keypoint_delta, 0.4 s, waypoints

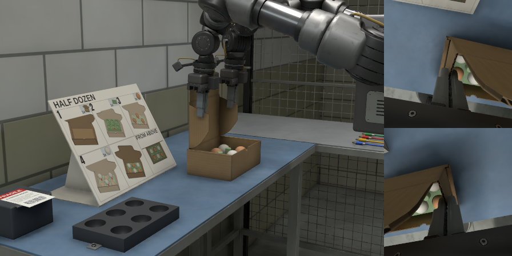R 130 264 1666, -6 100 4, 50 0 87, 2. L 28 262 1489, -6 100 3, 51 0 86, 2. Base. Camera 1308, 0 20 98, 100 0 0

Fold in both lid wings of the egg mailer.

R541517472458491531455491522 L546519478450491522457491528 B500500499
